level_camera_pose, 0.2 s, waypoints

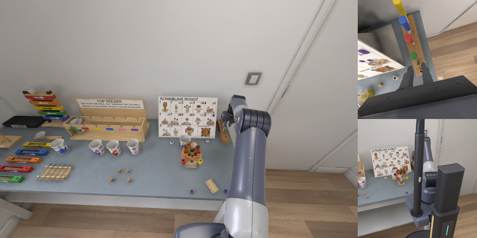R 335 637 689, 2 98 20, 100 -1 -3, 22. Base. Camera 1528, 0 65 76, 100 0 0
R584659422502598520600499497022 B500500500

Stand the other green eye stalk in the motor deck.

R584663422
